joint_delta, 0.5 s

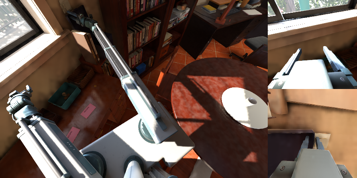R joints 3 233 236 -76 35 -11, 1121 -93 503, 85 51 14, -12 -8 99, 24. L joints 21 3 8 1 -24 -1, 640 391 374, 86 32 -41, 35 -94 0, 80. Torso joints 783. Camera 20 -35 917, 43 -27 -86, -53 -85 0

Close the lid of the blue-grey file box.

R500500500498500503488
